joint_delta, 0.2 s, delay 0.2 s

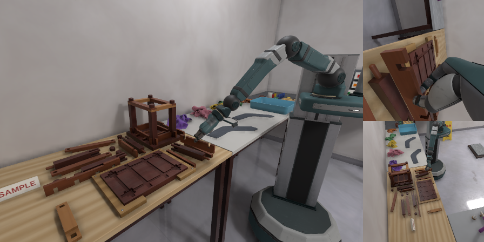R joints 46 60 79 -10 -50, 556 -536 901, -8 -58 -81, 99 -15 1, 0, tips 15 36 124, 16 58 125, 6 44 63. Torso joints 701. Base. Camera 1270 -229 1267, -83 -46 -33, -48 88 0

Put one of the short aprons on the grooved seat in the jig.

R501499501500500500t501512496i502487496m500500500 B616493431
